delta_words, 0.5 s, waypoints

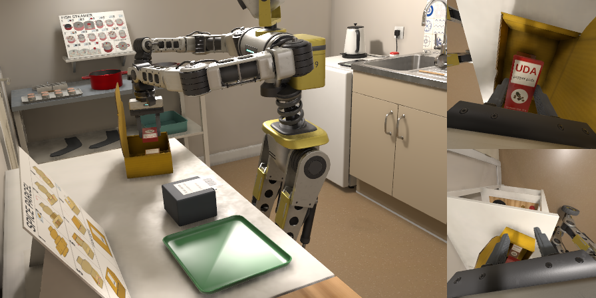R -344 411 1739, -10 96 -26, 71 25 66, 51. L -285 473 1499, 0 100 1, -99 0 -16, 50. Base. Camera 1434, -2 34 94, 100 6 0

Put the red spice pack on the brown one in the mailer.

R right 0 tipaway 0 L right 1 down 48 away 1 close 10 B500500500
